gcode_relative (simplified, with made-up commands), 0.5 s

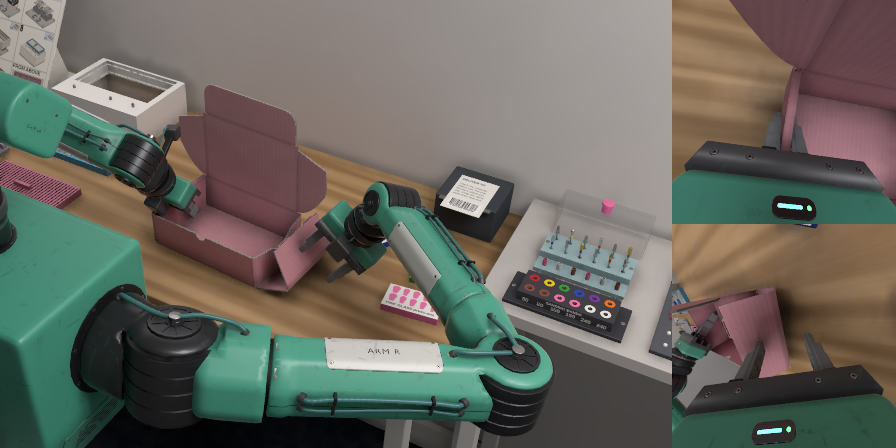R 537 -197 55, 3 60 -80, -6 -80 -60, 59. L 577 110 23, 55 -3 -83, -6 -100 0, 9. Base. Camera -449 -711 993, 71 35 -61, 47 -88 4

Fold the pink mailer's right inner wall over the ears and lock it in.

T1 G91 G1 X0.3 Y17.5 Z-11.9 A10.8 B-0.9 C-0.2 S59.0
T2 G91 G1 X0.0 Y0.0 Z0.0 A0.0 B0.0 C0.0 S8.0
